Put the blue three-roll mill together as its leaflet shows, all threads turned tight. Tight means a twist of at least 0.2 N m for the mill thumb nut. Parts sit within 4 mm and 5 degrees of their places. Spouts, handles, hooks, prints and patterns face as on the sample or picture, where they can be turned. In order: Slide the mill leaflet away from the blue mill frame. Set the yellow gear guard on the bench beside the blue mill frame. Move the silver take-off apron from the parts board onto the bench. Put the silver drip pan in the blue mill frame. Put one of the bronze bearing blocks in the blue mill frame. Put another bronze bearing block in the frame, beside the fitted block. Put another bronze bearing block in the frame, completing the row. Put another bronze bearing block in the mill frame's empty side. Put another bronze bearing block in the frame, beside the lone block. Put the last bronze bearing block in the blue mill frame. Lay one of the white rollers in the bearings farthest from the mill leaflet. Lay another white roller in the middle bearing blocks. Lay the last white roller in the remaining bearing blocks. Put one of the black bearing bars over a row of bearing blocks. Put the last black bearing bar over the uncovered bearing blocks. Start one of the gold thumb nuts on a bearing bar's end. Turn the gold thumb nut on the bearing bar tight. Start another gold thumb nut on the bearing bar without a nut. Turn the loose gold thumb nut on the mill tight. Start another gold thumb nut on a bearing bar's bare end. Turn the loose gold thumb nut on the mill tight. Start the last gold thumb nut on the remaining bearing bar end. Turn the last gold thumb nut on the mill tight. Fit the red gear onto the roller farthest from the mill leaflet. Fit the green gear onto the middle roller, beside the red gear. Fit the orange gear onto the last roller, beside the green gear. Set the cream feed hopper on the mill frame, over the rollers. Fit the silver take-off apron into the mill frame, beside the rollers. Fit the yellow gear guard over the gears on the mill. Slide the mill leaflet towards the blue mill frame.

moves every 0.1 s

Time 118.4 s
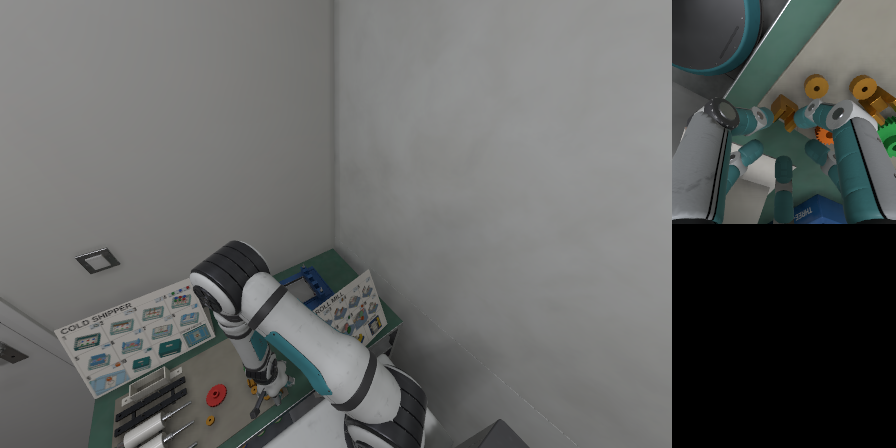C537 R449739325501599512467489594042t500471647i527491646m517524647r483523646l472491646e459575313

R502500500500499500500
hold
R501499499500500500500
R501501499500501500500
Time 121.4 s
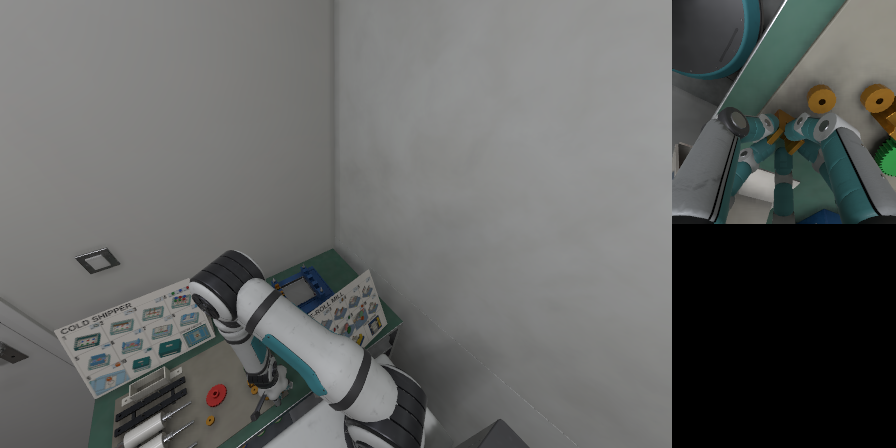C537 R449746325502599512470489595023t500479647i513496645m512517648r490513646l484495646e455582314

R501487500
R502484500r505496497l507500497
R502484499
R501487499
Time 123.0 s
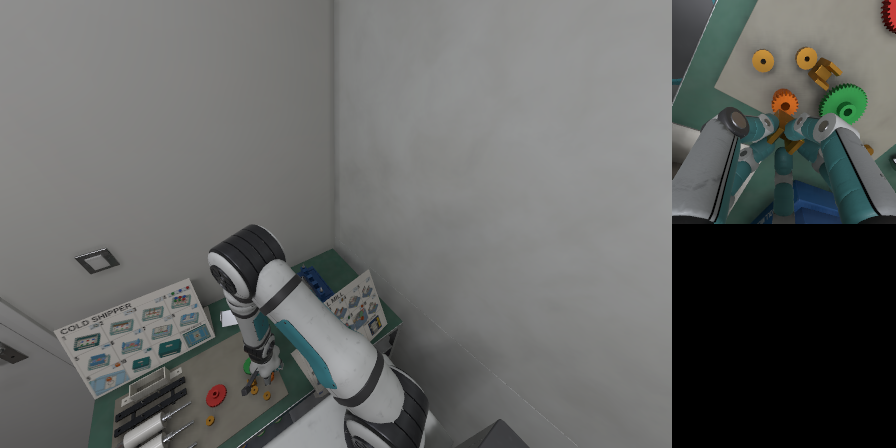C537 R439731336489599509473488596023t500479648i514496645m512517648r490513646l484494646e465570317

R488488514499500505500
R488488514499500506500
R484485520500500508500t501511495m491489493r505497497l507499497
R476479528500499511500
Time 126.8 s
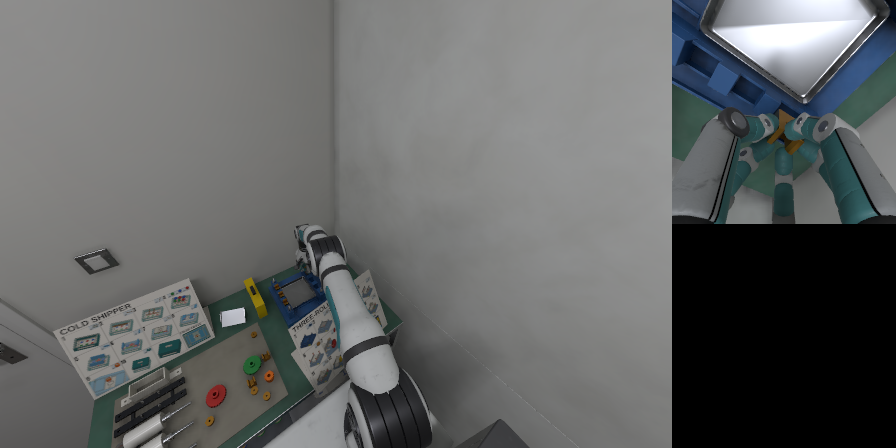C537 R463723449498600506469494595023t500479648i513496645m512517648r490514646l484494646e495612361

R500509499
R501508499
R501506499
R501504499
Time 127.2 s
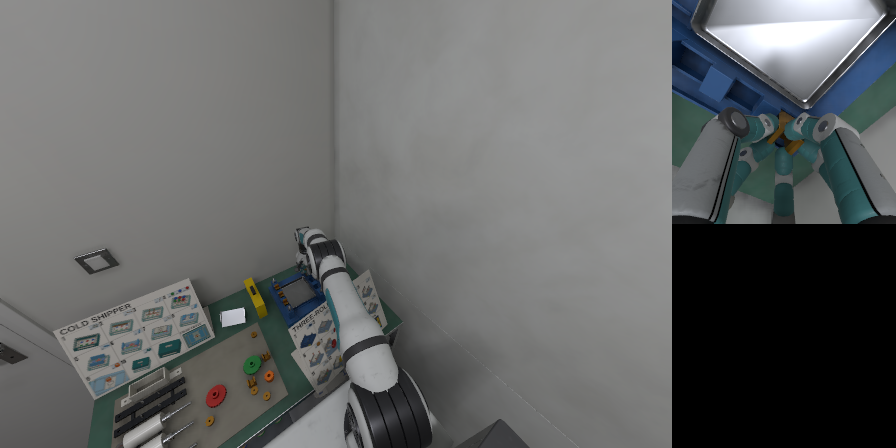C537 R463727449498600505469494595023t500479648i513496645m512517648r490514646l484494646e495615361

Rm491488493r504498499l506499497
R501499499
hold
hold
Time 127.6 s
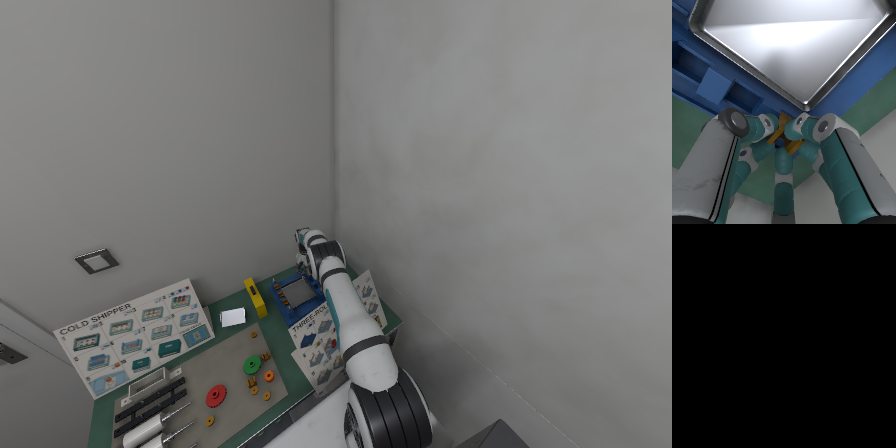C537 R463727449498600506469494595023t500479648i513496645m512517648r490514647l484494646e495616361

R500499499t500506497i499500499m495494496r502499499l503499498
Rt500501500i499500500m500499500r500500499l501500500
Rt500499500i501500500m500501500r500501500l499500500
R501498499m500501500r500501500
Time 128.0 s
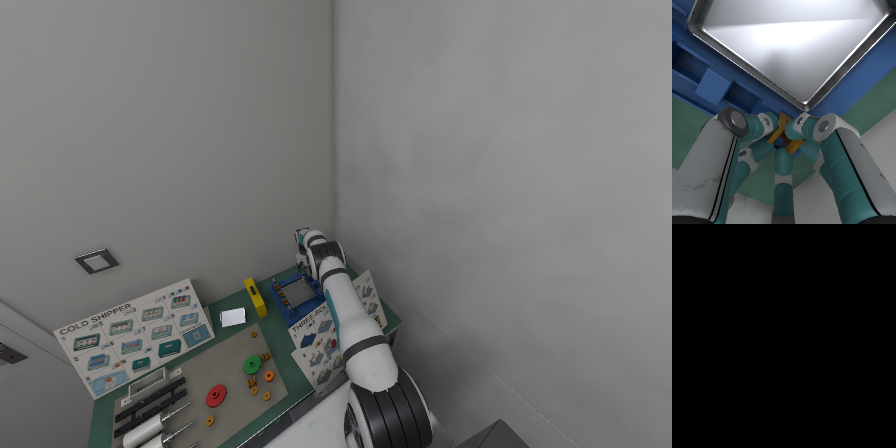C537 R463728449498600506469494595026t500477648i514496646m513518648r489514646l483494646e495616361

Rt500499500i501499500m500501500r500501500l499499500
Ri502499500r499502500l499499500
Rt500495499i505498500m503503499r497505500l495498500
Rt500494499i510497501m505505498r495507500l492498500
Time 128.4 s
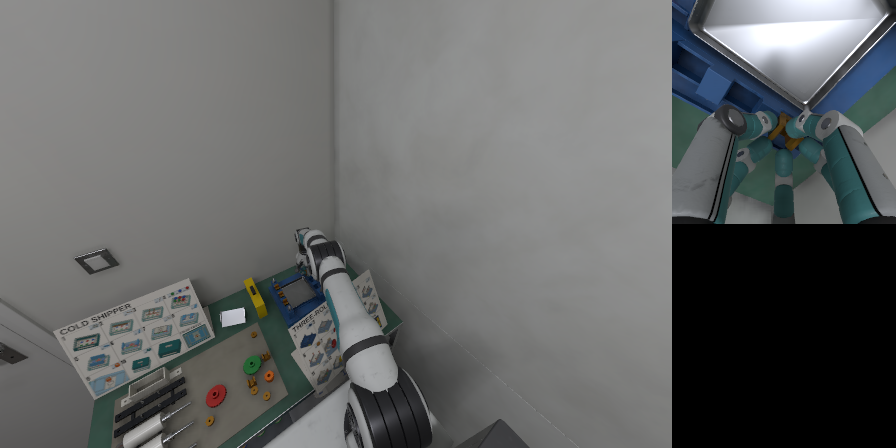C537 R463728449498600506469494595031t500475648i517494645m514520648r488517646l480493646e495616361

Rt500496499i509497501
Ri507498501m502502499
hold
Rm499499500
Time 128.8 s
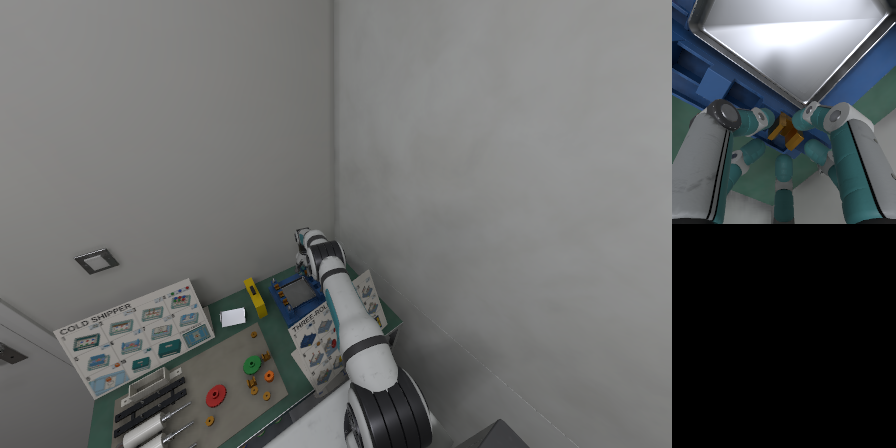C537 R463728449498600506469494595040t500472647i525492646m517523646r484522646l475491646e495616361

R501497499l499500500
R501494499i501500500
R500489496500499500500t500499499i502499500m501501500r499502500l498500500
R498483491500498500500
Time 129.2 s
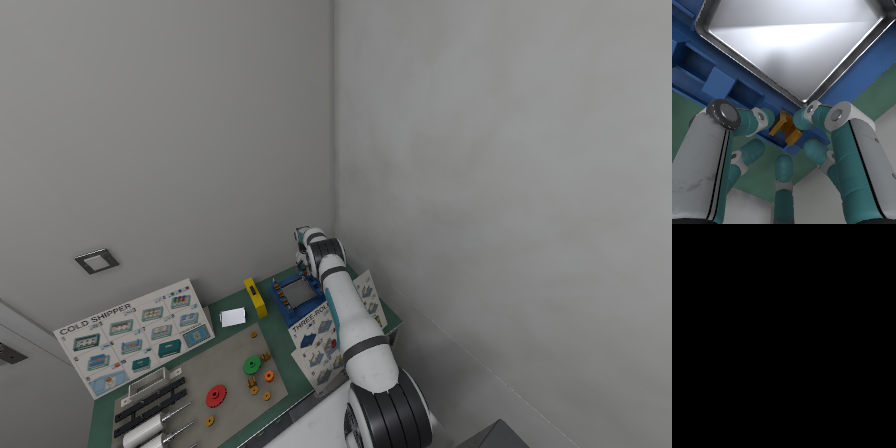C537 R463724448498600506468494595040t500472646i526491646m517523646r484522646l473491646e495614361

R494481482500497500500t500499500
R490482469500495500500
R487486459501492500500
R484489452501490500500
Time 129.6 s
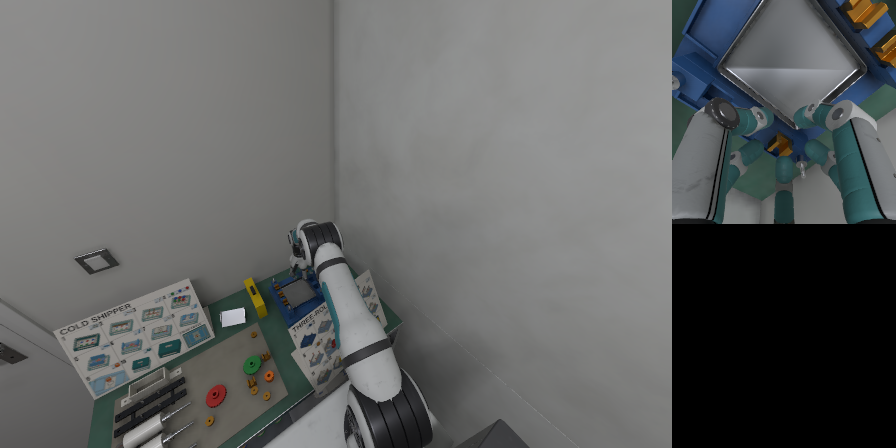C537 R458718434498600507459493591042t500471647i527491647m517524646r483524647l473491646e492596356

R483493448501490500500
R482495448500490500500
R483496448500490500500
R483497448500490500500
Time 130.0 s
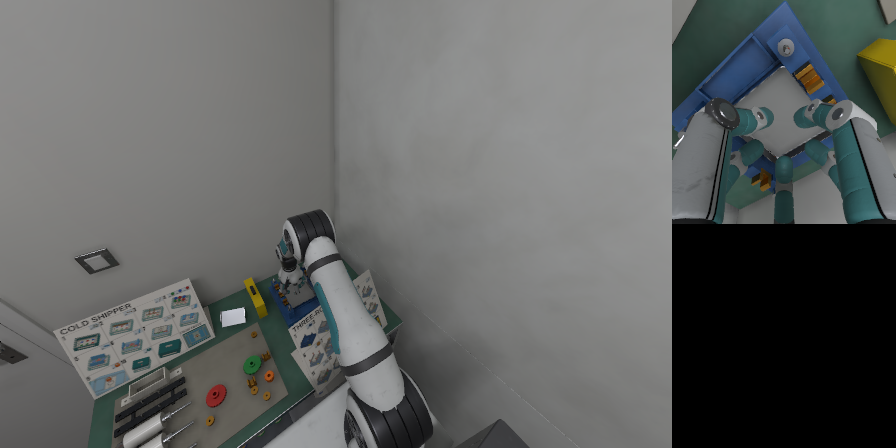C537 R450716411497600508445492583042t500471647i527491647m517524646r483524647l473491646e488580347

R483499448500490500500
R483499448500490500500
R483499448501490500500
R483499448501491500500
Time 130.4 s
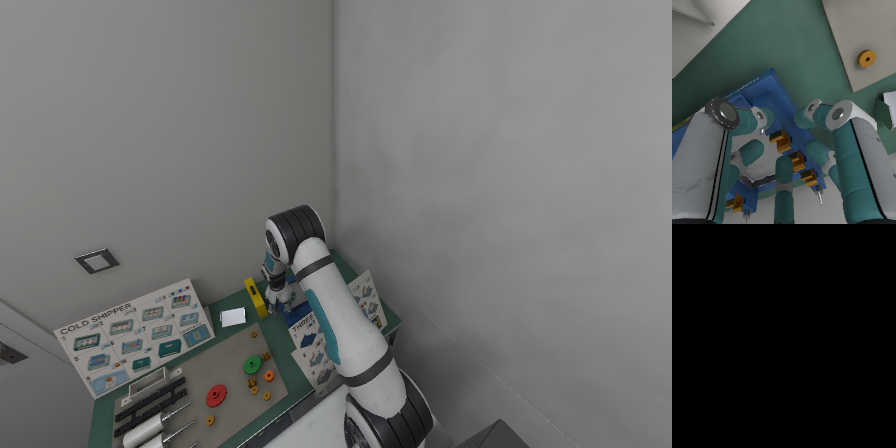C537 R442716388496599509433490574042t500471647i527491647m517524646r483524647l473491646e482571336

R483499449500491499500
R483499449500490499500
R484502449500490500500
R484505451501490500500
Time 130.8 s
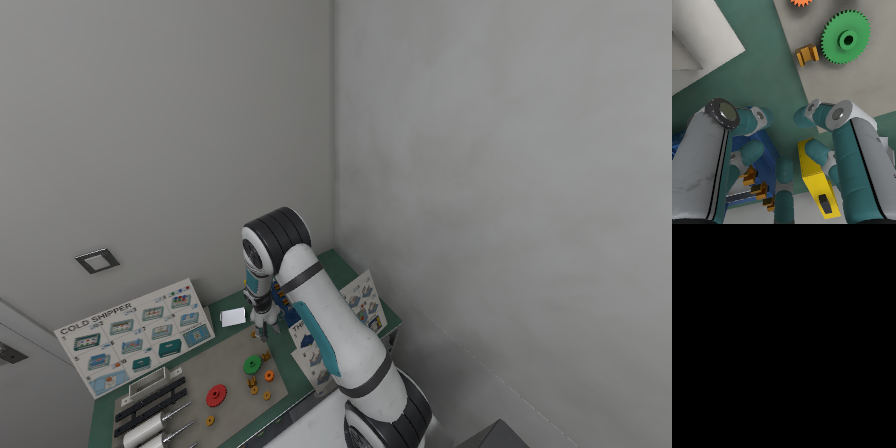C537 R434716365495599509423491563042t500471647i527491647m517524646r483524647l473491646e476566326

R485512453501490500500
R486520455500490500500
R487527457500490500500
R487530458500490500500
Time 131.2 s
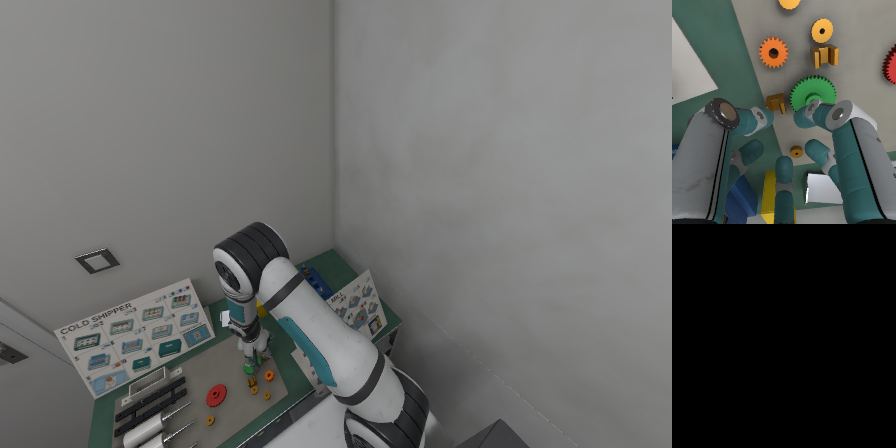C537 R428727346495599510414490550042t500471647i527491647m517524646r483524647l473491646e467570318

R487529459501491500500
R488527463501491500500
R492522470500493500500
R495514480500496500500
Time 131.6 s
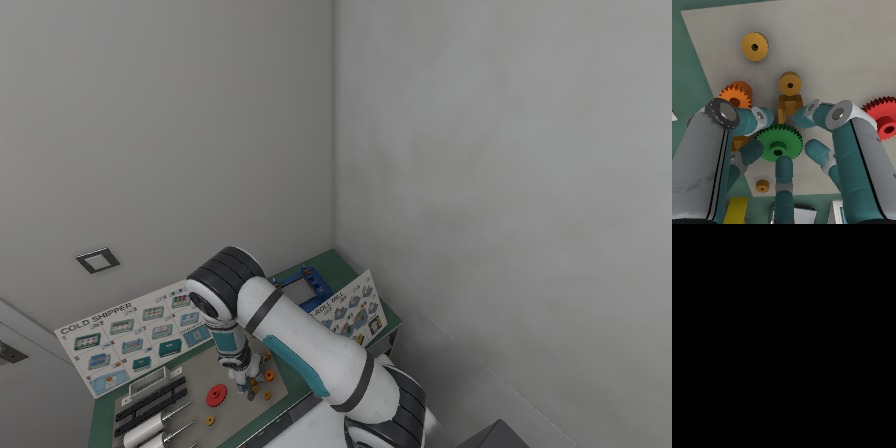C537 R423738331494599510408491539042t500471647i527491647m517524646r483524647l473491646e457578312

R498507490500497500500
R501502496
hold
hold
hold
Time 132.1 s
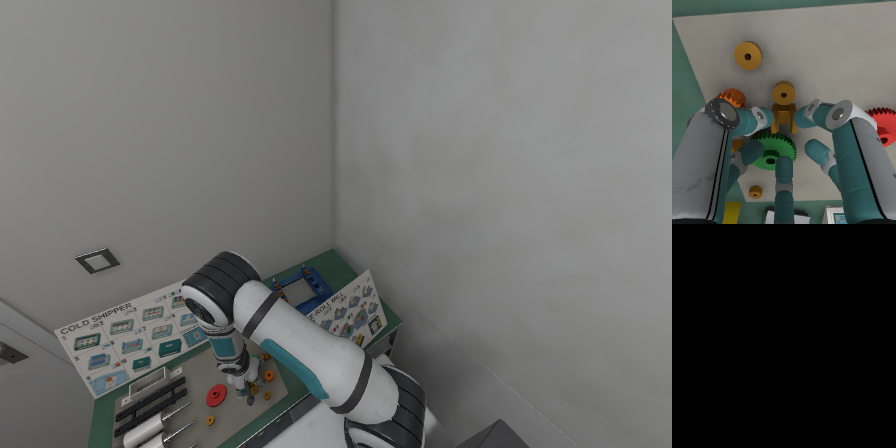C537 R422739329494599510408491537042t500471647i527491647m517524646r483524647l473491646e455580310

R501502500
R501505501
R501509501500499501500
R501512501
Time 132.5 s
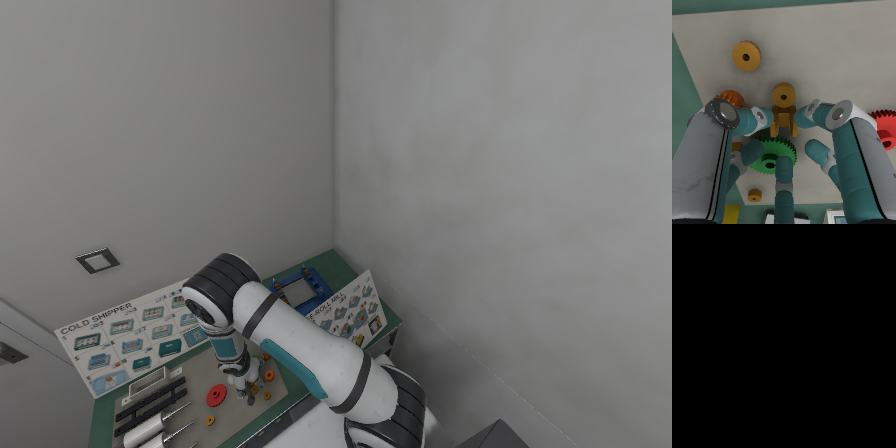C537 R422741330494599510408491537042t500471647i527491647m517524646r483524647l473491646e454582311

R501513500500499500500
R501511500
R501506500
R501503500
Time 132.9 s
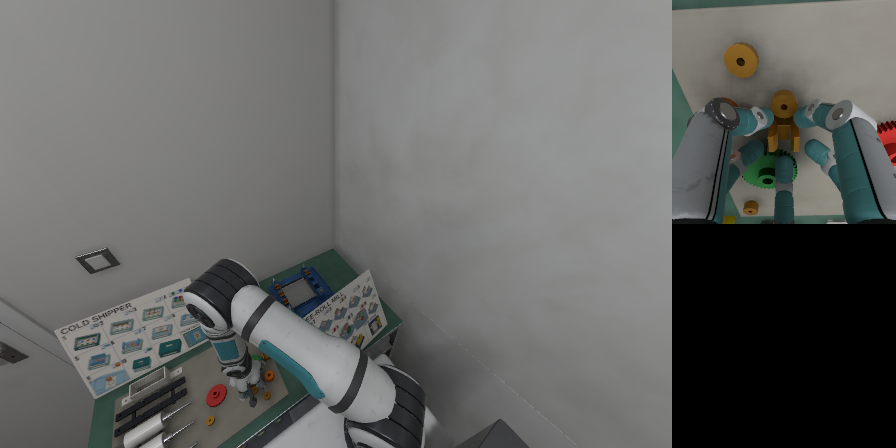C537 R422747330494599510407491536042t500471647i527491647m517524646r483524647l473491646e452586312

hold
hold
Rt500502500i499501500m499499500r501499500l501500500
Rt500506500i495502500m497496500r503496500l504501500
Rt500509500i492503500m495493500r505493500l508502500
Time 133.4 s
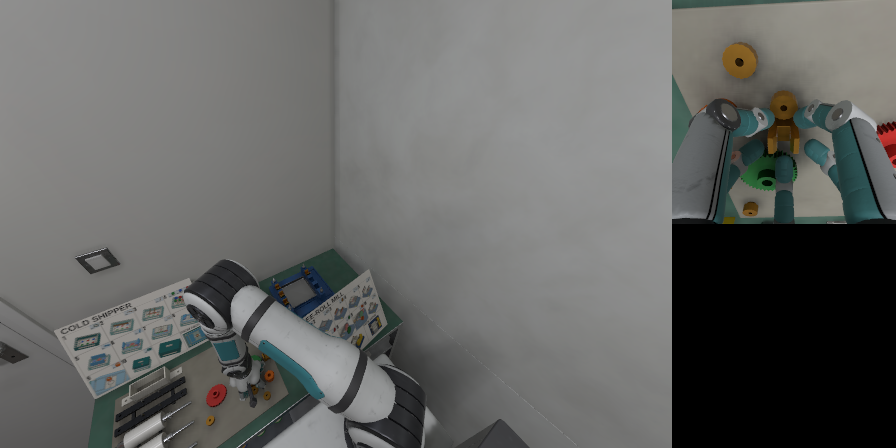C537 R422747330494599510407491536039t500473647i526492647m517523646r484523647l473492646e452587312

Rt500510500i490503500m494492500r506491500l510503500
Rt500505500i495502500m494492500r506491500l510503500
Rt500506500i495502500m498498500r503495500l500500499
Rt500502499i498501499m497497498r501499499l503501498
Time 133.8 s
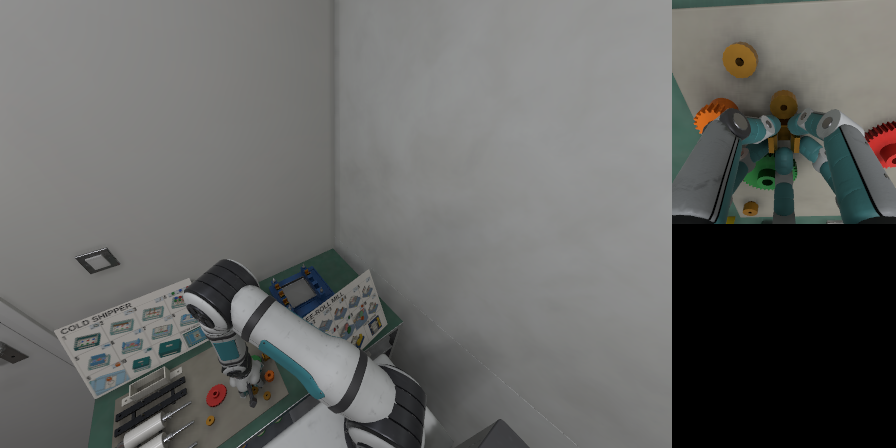C537 R422747330494599510407490536022t500481647i519494647m513517648r490514647l479493648e452587312

Rt500505497i493502496m495493495r503496496l508503495
Rt500505497i493502496m494491495r504495496l511504495
Rt500504498i495502497m495493496r502497498l509503496
Ri497502498r501499499l509503496
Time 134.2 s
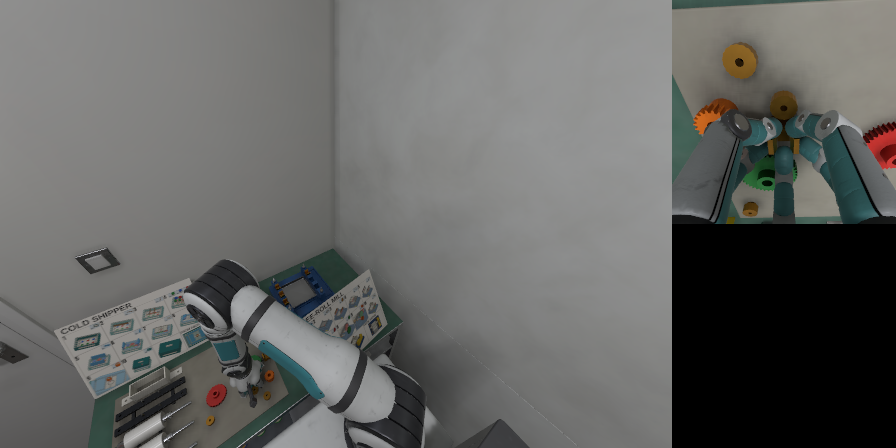C537 R422747330494599510407491536019t500483646i516494646m513517647r492511645l479493647e452587312

R502498500m494493496
R502496499l510503496
R501492499m494492495
R501488499
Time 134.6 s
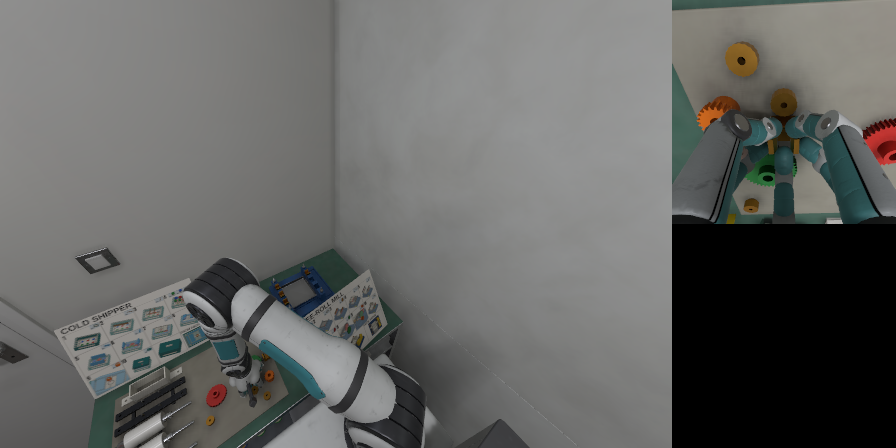C537 R422745330494599510407490536019t500483646i516494645m512517647r491512644l480493647e452585312

R502485500i497503499l510503495
R502483500t500504498r501499500l511503495
R502485500t500505497i495503497m493491494r501498499l512504494
R501490500i495503497m493490494
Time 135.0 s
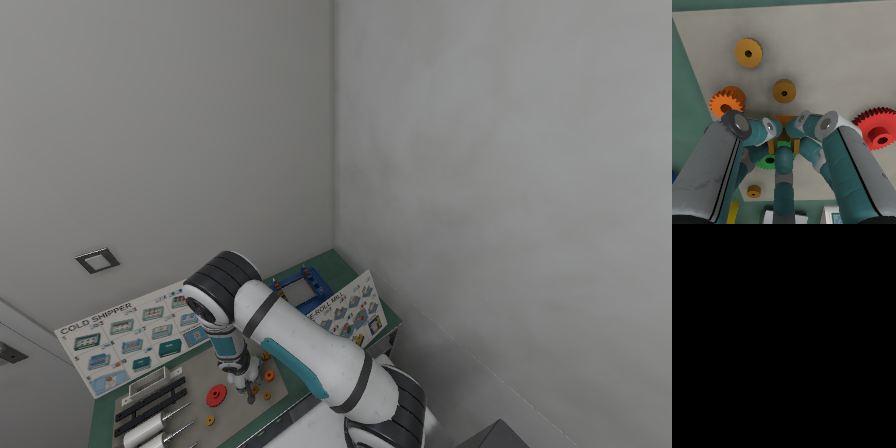C537 R422739330494599510407490536018t500484646i515495645m512517647r492512644l480493647e455580311

R501495499
Rt500504498
Ri496503498
hold
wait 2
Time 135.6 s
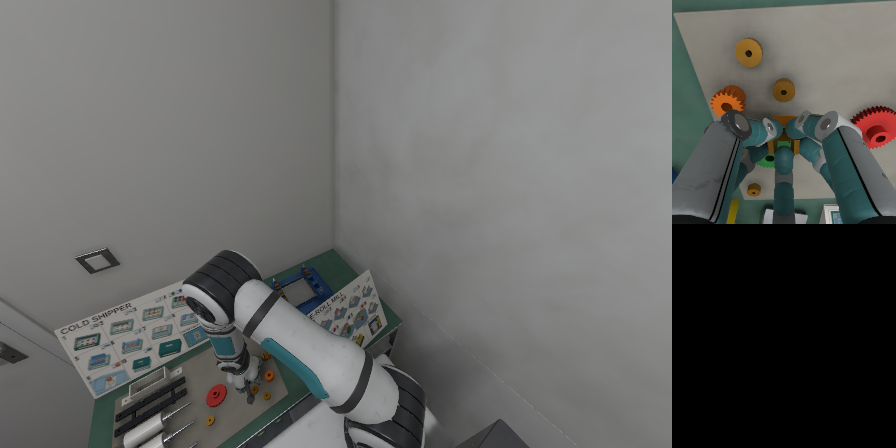C537 R422738330494599510407491536018t500484645i515495645m512517647r492511644l480494647e455579311

R504493505500502501500
R506486511500505500500
R510476519501510500500r500499500l512503494
R513466526501515500500
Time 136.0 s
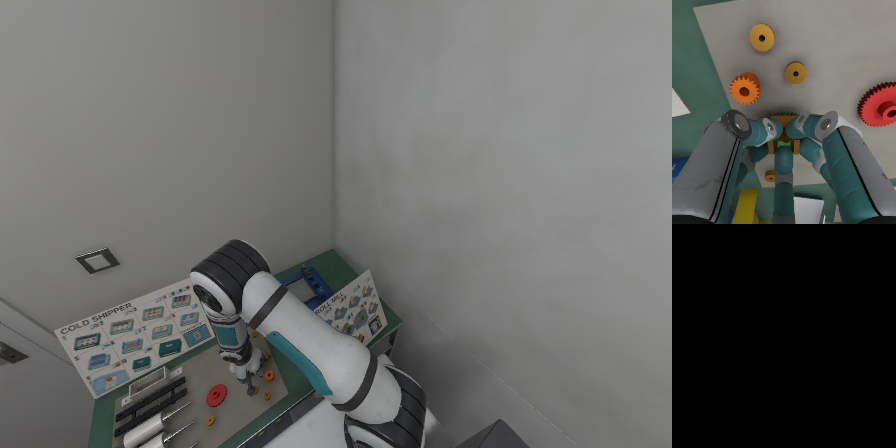C537 R425731336495599511412490546018t500484645i515495645m512517647r492511644l480494647e459574312

R516461531500517500500
R517460533500518499500
R516460534500518499500
R516462535500518499500
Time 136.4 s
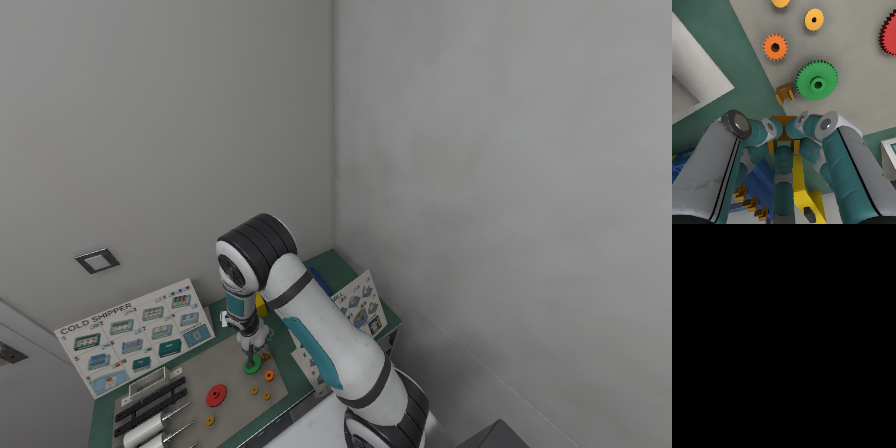C537 R431713351498599512428491569018t500484645i515495645m512517647r492511644l480493647e472563315

R518470538501518499500
R520479542501518499500
R521489546501518500500
R522496549501518500500i497503498m493489493l513504493
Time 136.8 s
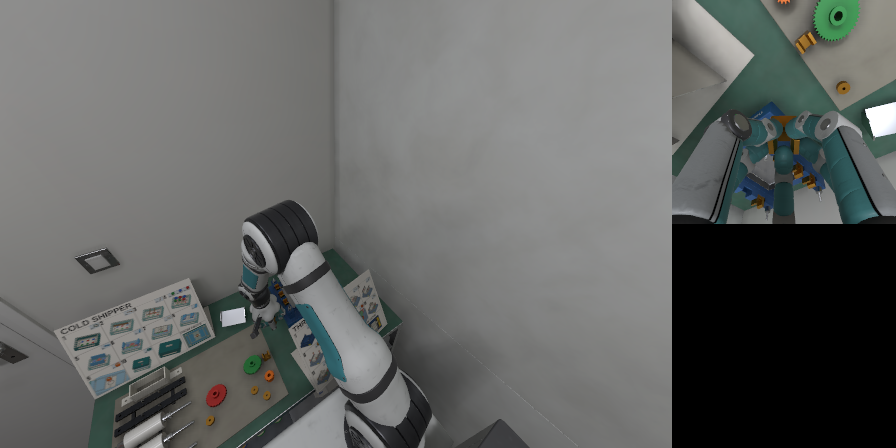C537 R440706371502599512450491586018t500484645i515495645m512517647r492511644l480493647e480560321

R524499550501518499500
R524499549501518499500
R523498549501517500500
R523498549501517500500
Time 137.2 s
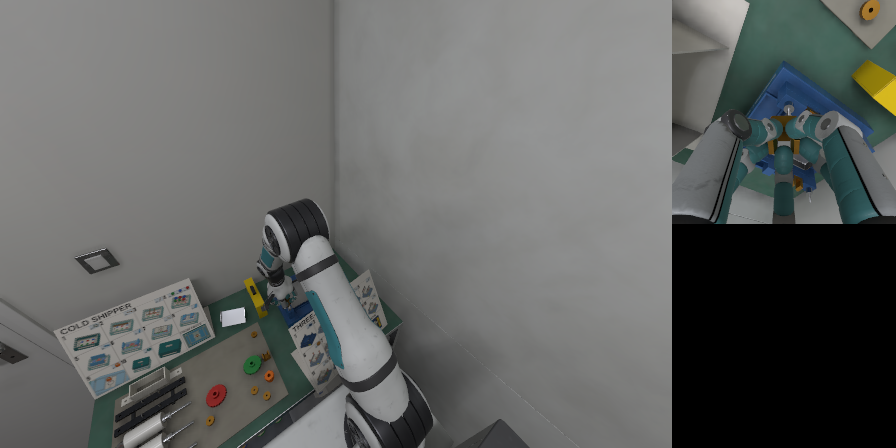C537 R450706393506599512475490596018t500484645i516495645m512517647r492511644l480494647e484565332

R523500549501518499500
R523501549501518499500
R523505549502518500500
R522510548502518500500
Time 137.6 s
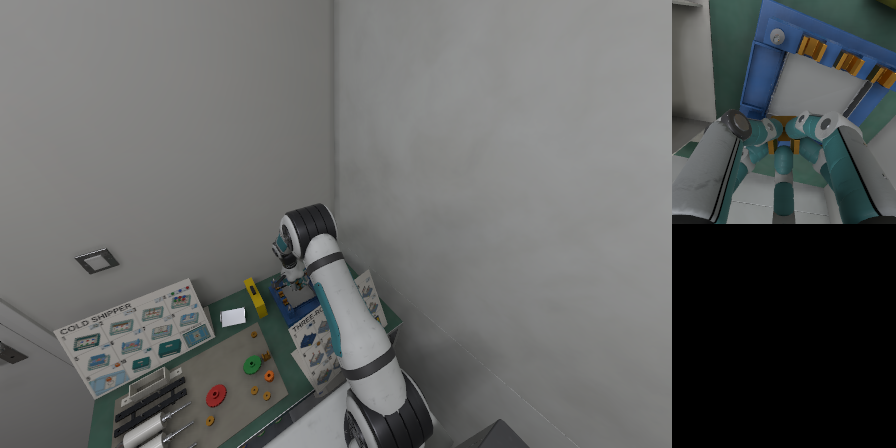C537 R459708415510599510503489599018t500484645i516495645m512517647r492511644l480494647e488574343

R521515546502518499500
R521517545502517499500
R519518540501515500500
R516518533501513500500
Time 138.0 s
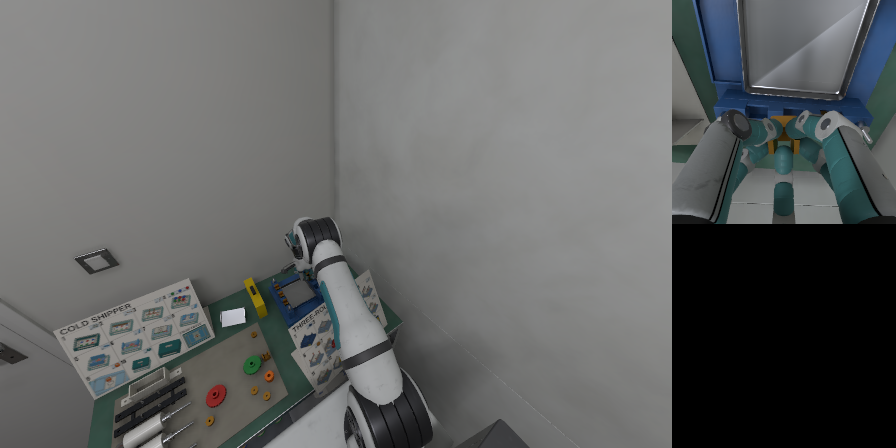C537 R467716434514599508527489596018t500484645i516495645m512517647r492511644l480494647e491590353

R510514520502508500500
R505509509501504500500
R501503502
R500500500501500500500t499503498
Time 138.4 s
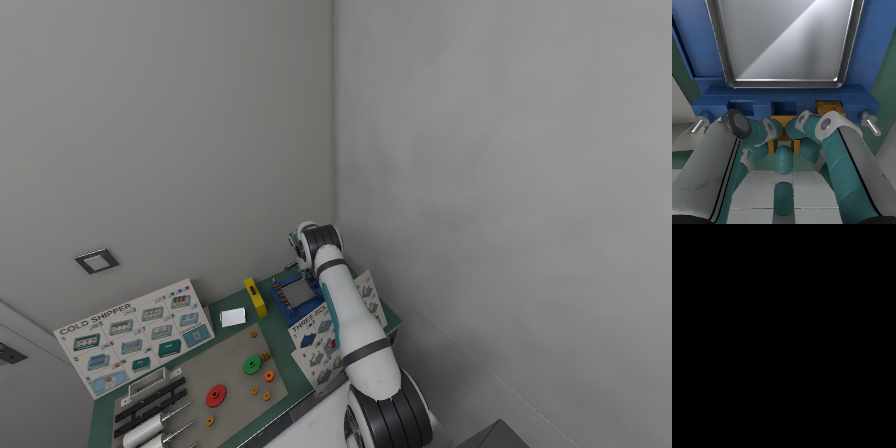C537 R469720439514599508533488594018t500484645i516495645m512517647r492511644l480494647e492599357

hold
hold
R501500499
R501502498500499500500
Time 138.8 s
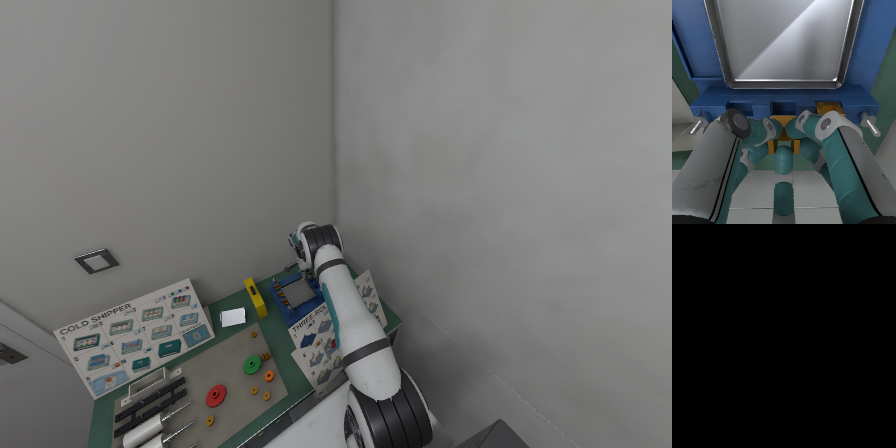C537 R469721438514599508533487594018t500484645i516495645m512517647r492511644l480494647e492599357

R501505498
R500508499500499499500
R500510499
R500510499500500500500
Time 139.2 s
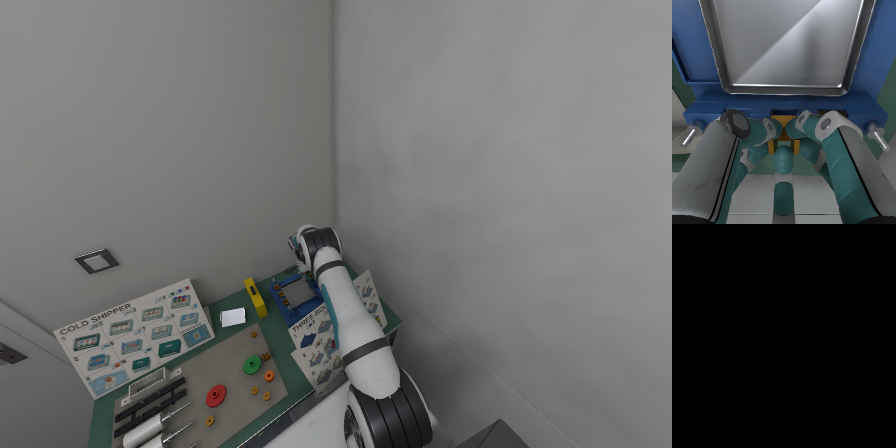C537 R469725438515599508532487594018t500484645i516495645m512517647r492511644l480493647e492601357

R501509499
R501507499
R501504499
hold
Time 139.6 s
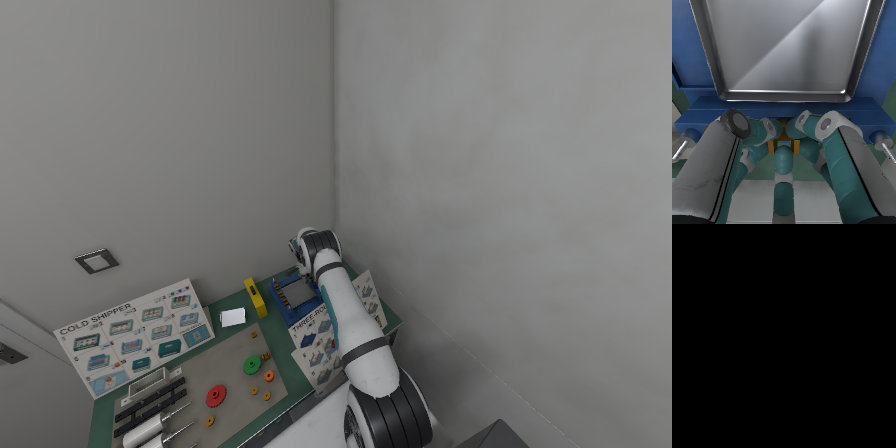C537 R469728438515599508532487594018t500484645i516495645m512517647r492511644l480493647e492604358

R501500499
hold
Rt499503499r501500500
hold
Rt499502499i498502499m494492495r501500500l510503495
Rt500501500i499501500m498497499r499500500l503501499
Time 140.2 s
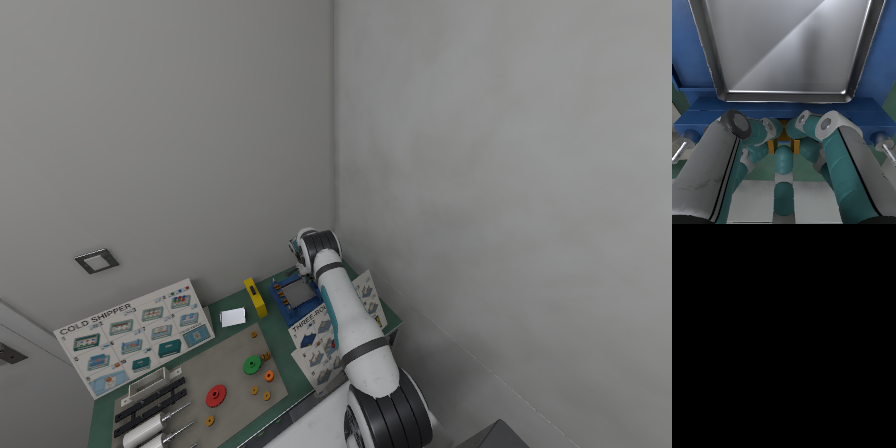C537 R469728438515599508532487594018t500484646i516495645m512517647r492511644l480493647e492604358

Rt500500499i501500500m500501500l499500500
Rt500499500r499501500
Ri501500500m501501500
Rt500498500i502500500r499502500l500500499
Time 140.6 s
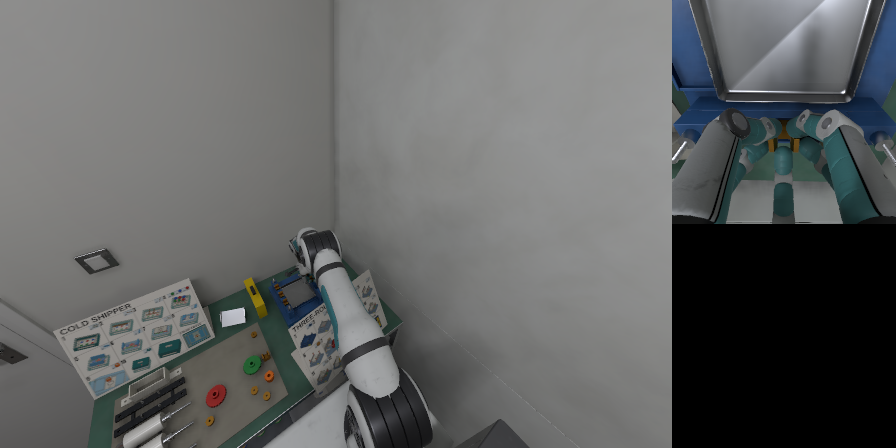C537 R469728438515599508532487594020t500483645i517495646m513518647r491511644l478493647e492604358

Rt500496500i503499500m502502499r498503500l497499499
Rt500490500i507497500m504506499r495508501l493498499
Rt500489501i507497501r494508502l494498500
Rt500494501i506498501m502503500r495507502l497499500
